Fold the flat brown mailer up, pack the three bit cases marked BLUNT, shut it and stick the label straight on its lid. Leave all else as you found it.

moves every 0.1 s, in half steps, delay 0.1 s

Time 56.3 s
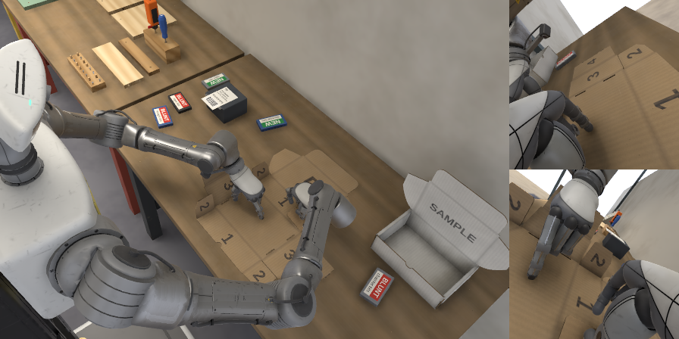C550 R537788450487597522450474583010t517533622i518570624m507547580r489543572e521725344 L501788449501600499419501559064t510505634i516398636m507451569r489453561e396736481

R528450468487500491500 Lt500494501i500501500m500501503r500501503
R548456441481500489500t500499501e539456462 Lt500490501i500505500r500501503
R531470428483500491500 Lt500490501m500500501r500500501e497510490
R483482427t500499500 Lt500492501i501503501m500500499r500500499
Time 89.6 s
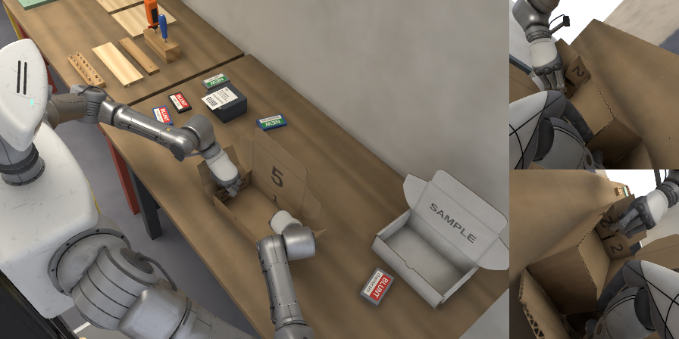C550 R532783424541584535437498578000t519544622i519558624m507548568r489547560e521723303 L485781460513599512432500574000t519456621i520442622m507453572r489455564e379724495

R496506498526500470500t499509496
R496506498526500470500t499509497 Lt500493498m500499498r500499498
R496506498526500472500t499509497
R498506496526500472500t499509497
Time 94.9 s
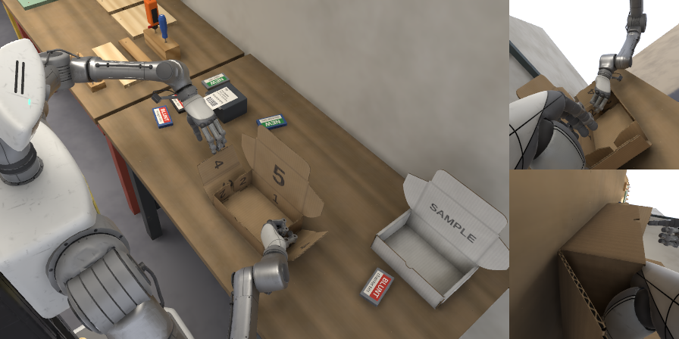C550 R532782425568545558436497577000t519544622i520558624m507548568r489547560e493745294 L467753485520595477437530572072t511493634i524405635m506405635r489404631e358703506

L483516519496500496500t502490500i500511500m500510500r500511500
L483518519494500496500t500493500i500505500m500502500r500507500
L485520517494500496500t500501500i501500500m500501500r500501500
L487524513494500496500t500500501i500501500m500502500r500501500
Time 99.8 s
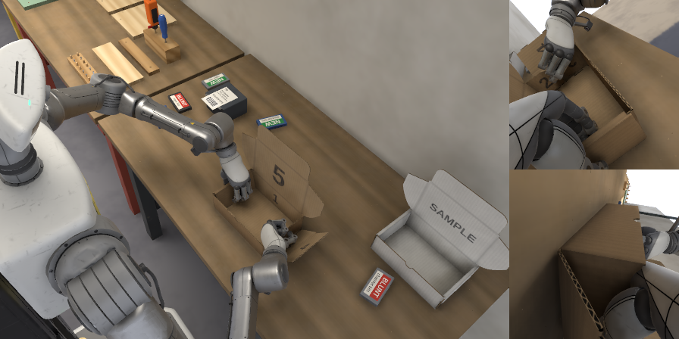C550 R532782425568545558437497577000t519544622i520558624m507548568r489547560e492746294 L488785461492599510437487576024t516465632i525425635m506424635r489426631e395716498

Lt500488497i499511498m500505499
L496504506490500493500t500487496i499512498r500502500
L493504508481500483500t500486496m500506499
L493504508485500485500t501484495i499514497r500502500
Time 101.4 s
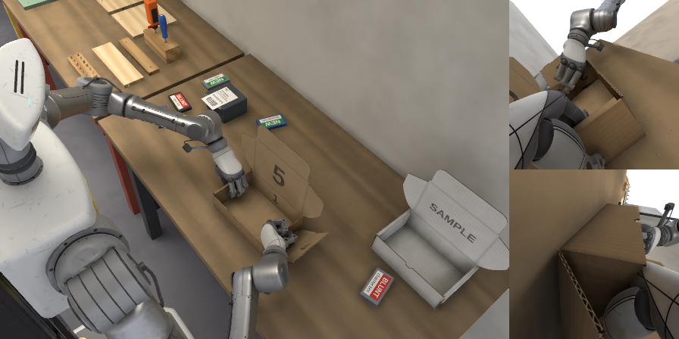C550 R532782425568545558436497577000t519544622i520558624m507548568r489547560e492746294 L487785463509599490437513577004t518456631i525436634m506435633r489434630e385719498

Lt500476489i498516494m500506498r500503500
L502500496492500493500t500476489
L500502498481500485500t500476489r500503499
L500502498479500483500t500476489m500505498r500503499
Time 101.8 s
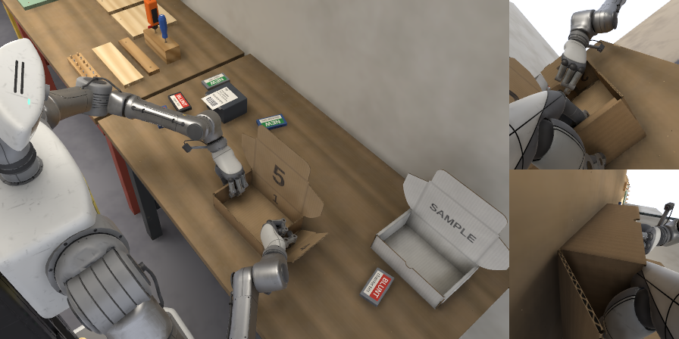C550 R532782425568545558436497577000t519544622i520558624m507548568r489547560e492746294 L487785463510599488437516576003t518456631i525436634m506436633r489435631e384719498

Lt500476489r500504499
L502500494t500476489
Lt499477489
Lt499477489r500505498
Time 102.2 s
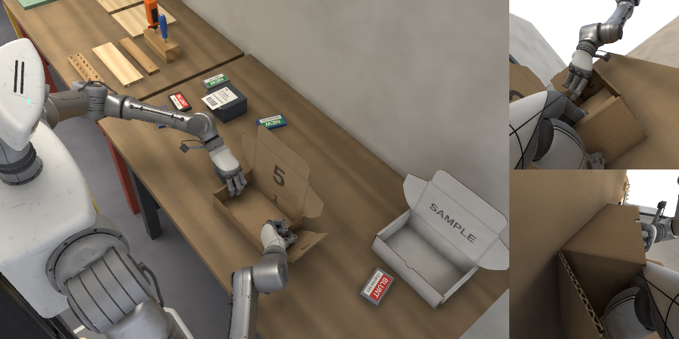C550 R532782425568545558436497577000t519544622i520558624m507548568r489547560e492746294 L487785463517596479439527575003t518455631i525436634m506435634r489435631e381722497

Lt499477489
Lt499477489
Rt500504499i500496498 L502500494500498502500t498482493i497513495m500504499r500504499
Rt500501500i500499500 L505498492506498504500t497486495i498511496m500503499
Rt500499500i500501500 L505498492510500507500t496489496i498510496m500502499
L505498492509500509500t496490496i499509497m500501499
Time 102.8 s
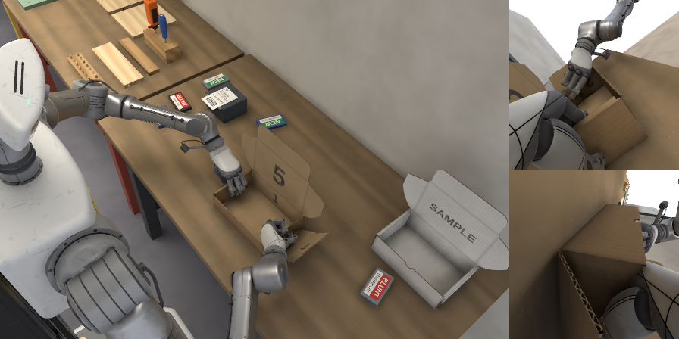C550 R532782425568545558436497577000t518543623i519559624m507548568r489547560e492746294 L487785463515597482438523575004t518456631i525436634m506435634r489436631e382721497

Rt500499499i500501499 L505500492509500509500t496491496i499507497r500503499
Rt500499500 L505500492509500509500t495492497
R500498496508502497500t499495500i500505500m500500501 L505498492509500509500t495491497i499506498m500499500
R498472494508506505500t499492500i499508500m500499506r500498505 L505498492509500509500t495491497i499505498r500502499
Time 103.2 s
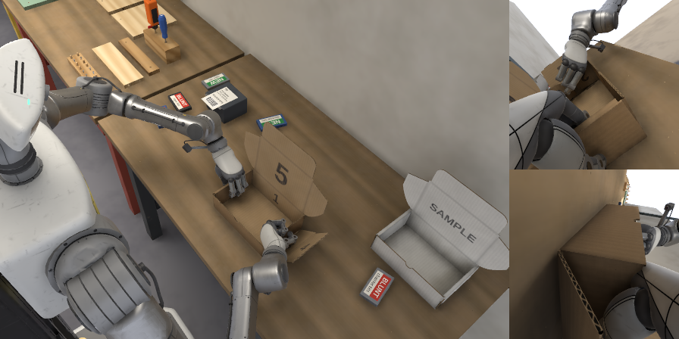C550 R532782424568546558436497577000t518542622i520560624m507548568r489547560e492746294 L487785463508599490437513576005t517458632i525437634m506436634r489437631e385719498

R498444496509510511500t498490500i498510500 L505500492508500507500t495490497m500501500
R494432496507510516500m500500507r500499506 Lt495491497
R478432501503512522500t501505500i500495500m500500508r500498508 Lt495492498r500501500
R457436511500514526500t501505500i501495500m500500506e476522523 Lt494492498
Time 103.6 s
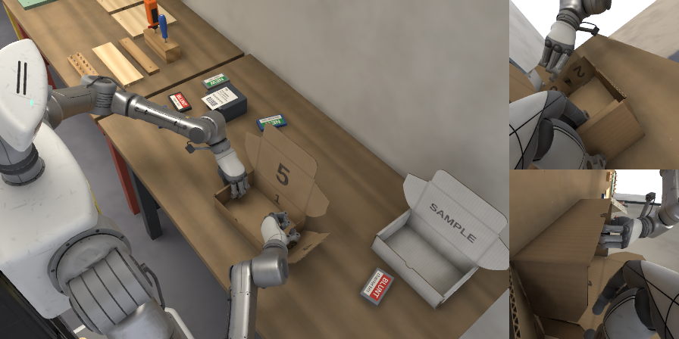C550 R531771423566551555443488581011t517532622i518570624m507547575r489545566e492745292 L488785462504600494437507577005t517457632i524436634m506435634r489437631e387718498

R441444520502516530500t501505500i501495500r500499504e457536539 L498500500t494492497e504494502
R430456525502518534500t501505500i501495500 Lt494492497r500502499
R426470529500518534500t501505500i500495500 Lt494492497m500502500
R420482531500518534500t501505500i500495500 Lt494492497m500502499
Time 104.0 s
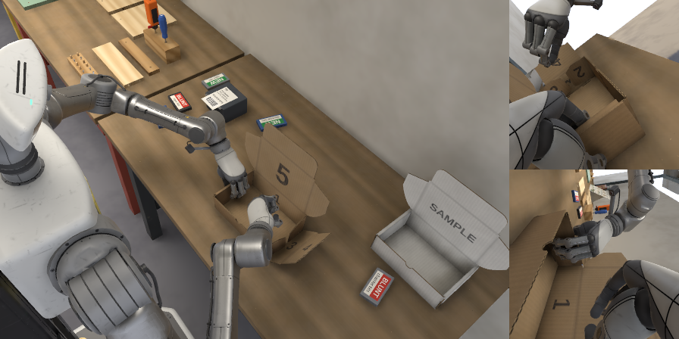C550 R518761428558566547458475587000t518539622i519563624m507547580r489543571e484751299 L488785462504600494437508577005t517457632i524436634m506435634r489436631e387717499

R418490533500516534500t501505500i500495500 Lt494492497
R418492533500516534500t501504500i501495500 Lt494492497
R420494533500516534500t500502499i500497498 Lt494492497
R420496533500518534500t500506498i501493497m500500498r500500498e448516555 Lt494492497
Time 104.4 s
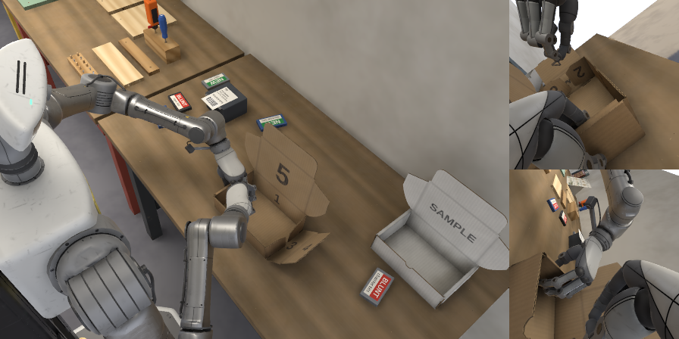C550 R500759435545580541477466591000t519544623i519558625m507547580r489543571e469760313 L488785462504600494437508577005t517457632i524436634m506435634r489436631e387717499

R423498537500518534500t501506498m500500496r500500497e481506547 Lt494492497
R435504542500516534500t500504499i500497499r500500497e495502546 Lt494492497
R444514552500516534500t500503499m500500497r500500497e501500550 Lt494492497
R454522561502516534500i501497498m500500497r500500497e506496555 Lt494492497
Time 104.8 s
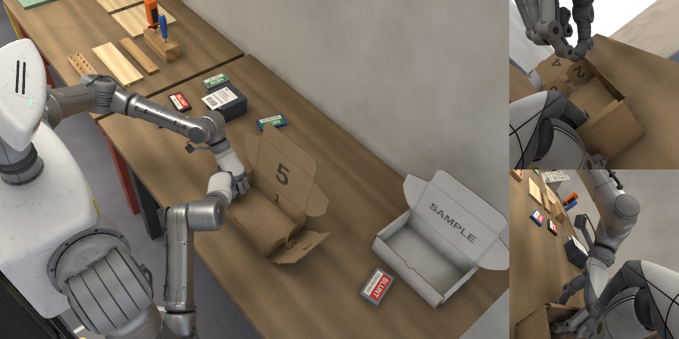C550 R483761445526590535501463593000t519545622i519557624m507547576r489544568e461762327 L487785462504600494437508577005t517457632i524436634m506435634r489436631e387717499

R469520550502512528500i501497498r500501497e509496543 Lt494492497
R486510523501506514500e507496520 Lt494492497
Rt500502499 Lt494492497
Lt494492497
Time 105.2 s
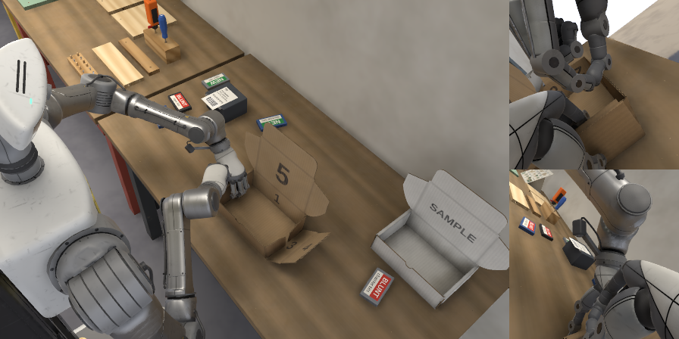C550 R479764453516592535511464592000t519545622i520557624m507547574r489544565e462761332 L487785462505600494437508577005t518457632i525436634m506435634r489436631e387717499

Ri500498499 Lt494492497i499506499
R500498498 Lt494492497
Lt494492497
R500496496 Lt494491497
Lt494491497m500502499
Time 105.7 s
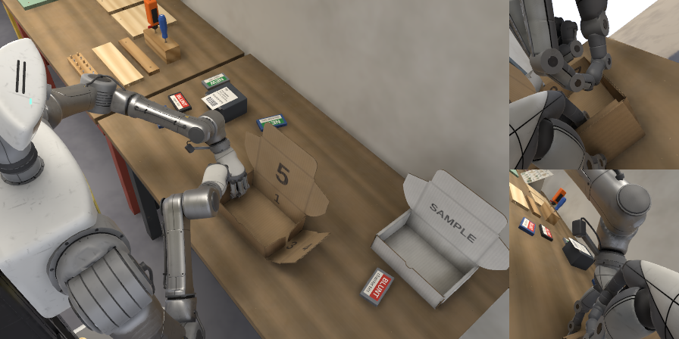C550 R479764452516592535511463592000t519545622i520558624m507547574r489545565e462761332 L487785462505600494437508577005t517457632i524436635m506435634r489436631e387717499

Lt494491497
Lt494491497m500503499
Lt494491497
Ri500499499 Lt494491497
Rt502509499i499508504m500500502r500500501 Lt494491497i500507498
Rt504524499i498545509m498506534r500495516 Lt494491496
Rt507541492i502577497m496548561r497517552 Lt494491496
Rt510548481i508578482m494607540r493571561 Lt494490496
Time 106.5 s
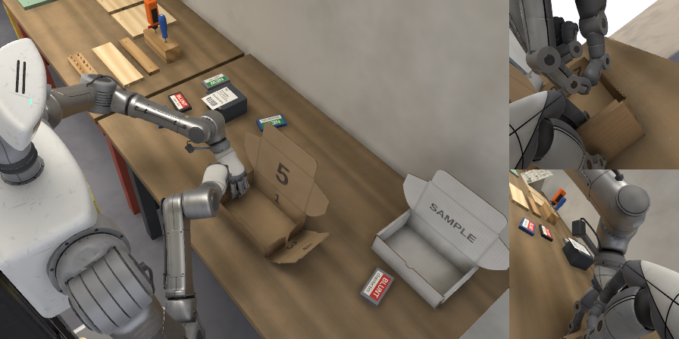C550 R479763452516592535511463592000t520553622i518571630m508546582r489543569e462761332 L488785462505600494437508577005t517457632i525436635m507436634r489436631e387717499

Rt507532485i507555475m498610504r492609527 Lt494491497
Rt504518487i507542476m498579482r494596487 Lt500489496i498508497r500501500
Rt502508493i502511490m498551477r496560484 L494502476510500497500t501488496
Rt501502498i498491508m496527487r497552485 Lt501488496
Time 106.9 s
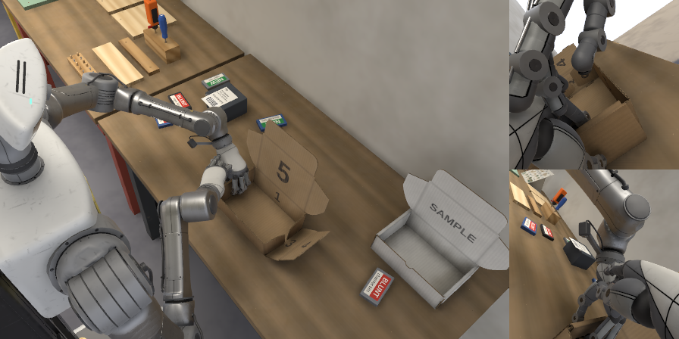C550 R478764450517592535511463592022t529597607i525649612m510623637r483594631e461761330 L488784465502599487436511576005t517458632i525437635m507436634r489436631e389716499

Rt498489500i492459525m496487500r500520499 Lt501489496
Rt496471495i491426526m494435485r503472493 Lt500489496
R507496514t494451484i495417514m495421454r506447458 Lt500489496
Rt495459483i498440501m498442446r504458446 Lt500489496
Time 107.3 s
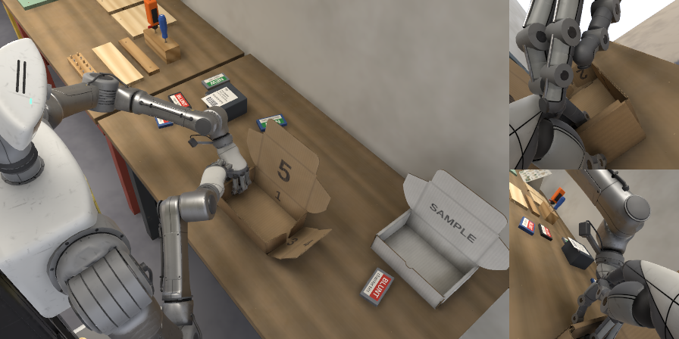C550 R478763451517592536511462592003t528590605i520613634m508606636r484586630e460761331 L488785464501599487436511576005t517457632i524436635m507436634r489436631e389716499

Rt498478483i502468496m501479464r503477452 Lt500489496
Ri501489497m501497490r501497477 Lt500489496r500501500
Rt500497497i500495499m501499494 Lt500489496
R500500496 Lt500489496
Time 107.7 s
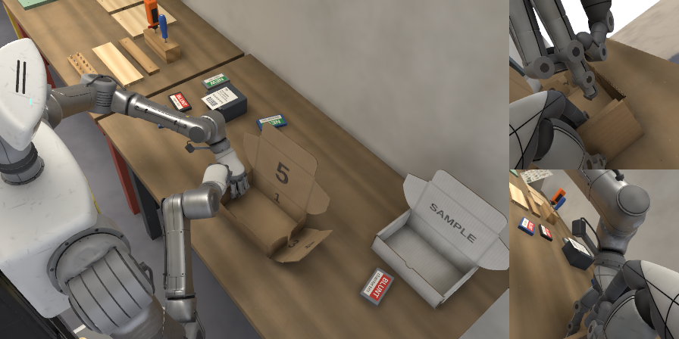C550 R479763452516592535511463592000t523549588i519554635m506547585r489543574e462761332 L487785462504600493436508577005t518457632i524436635m507436634r489436631e387717499

R504514494500496500500m500500496e531496486 Lt500490496r500502499
R507528490500492500500e556492476 Lt500490496
R507530490e548492477 Lt500490496
R502524494e529494486 Lt500490496
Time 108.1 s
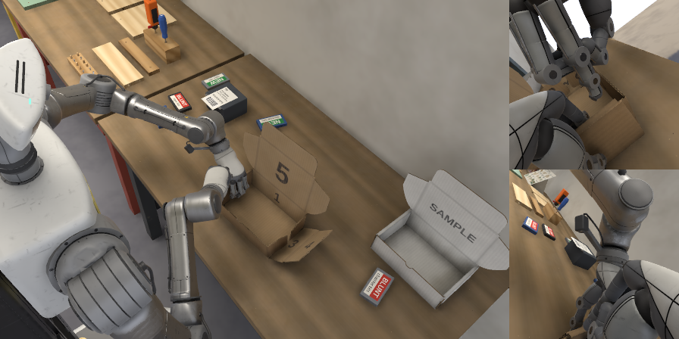C550 R480767452516592535508463593000t523548587i519550634m507547580r489543572e468760329 L487785462505600494436507577005t518457632i524436635m507436634r489437631e387717499

R500518496e521494491 Lt500489496r500501500
R500518496e518494493 Lt500489497m500502500
R502526494i500502501 Lt500489496
R504534494 Lt500490496r500502499
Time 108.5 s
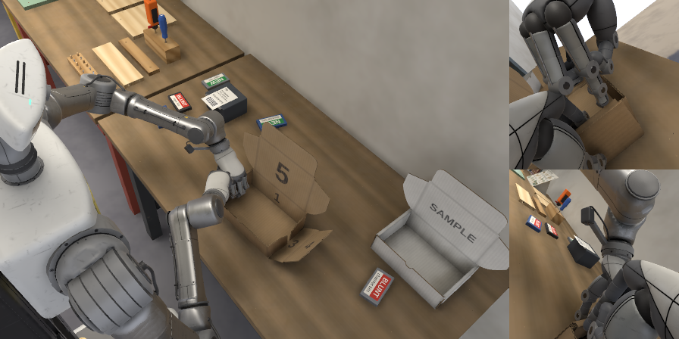C550 R480770451515592536507462592000t522548587i519551634m507547580r489543572e473759326 L487785462505600494436507577005t518457632i524436635m507436634r488437631e387717499

R506542494 Lt500490496m500503499
R506550496 Lt500489496
R508556499 Lt500489496
R508558499 Lt500489496
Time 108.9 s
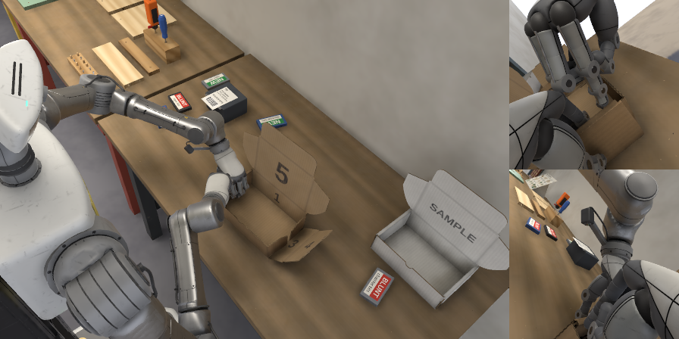C550 R480770450515591539507460591000t523548587i518554635m507547580r489543572e472759324 L487785462505600495436507577005t517457632i524436635m507436635r488437631e388717499

R508558499i500498499 Lt500489496
Ri500496499 Lt500489496
Lt500489496r500501500
Ri501496499 Lt500489496
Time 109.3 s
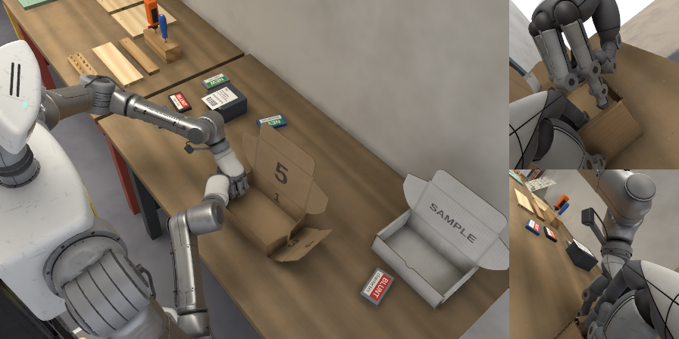C550 R480771450515590540506459591000t522548587i518556636m507547580r489543572e472759323 L487785462505600495436507577005t517457632i524436635m507436635r488437631e388717499

Ri501493498 Lt500489496
Lt500489496r500502499
R510548503 Lt500489496
R508512501 Lt500489496
R509472493488500499500i501493498 Lt500489496
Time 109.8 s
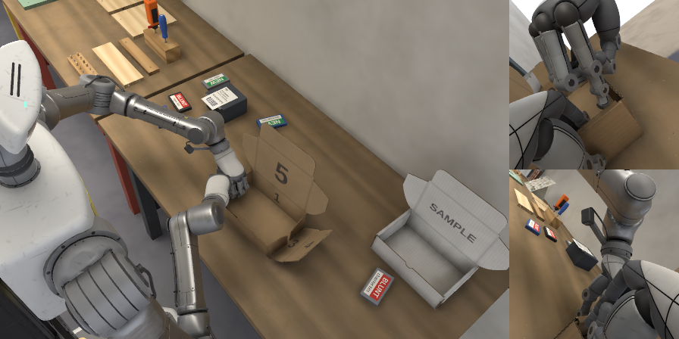C550 R480771450515591540507459591000t523548587i518555635m507547580r489543572e472759323 L487785462505600495436507577005t517457632i524436635m507436635r488437631e388718499

R526442470490488499500i501492497 Lt500490497m499503498r500501500
R542426439492474501500i500499500 Lt500490497
R561438424492466503500i500503501 Lt500490497i499509497m500504498
R577452427492464503500 Lt500490496r500502499
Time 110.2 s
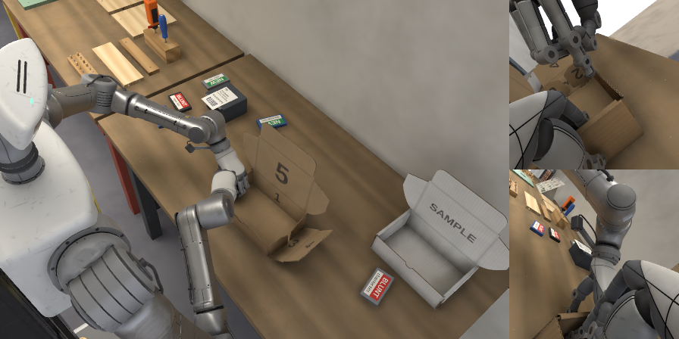C550 R485762444511593535499465594000t522548587i519548633m507547580r489543572e486754321 L488785462505600494436507577005t518457632i524436635m506436634r488437631e387717499

R589466434494464504500 Lt500490496
R592476440494466504500 Lt500490497
R596480440494466504500 Lt500490497
R596482440492466503500 Lt500490497
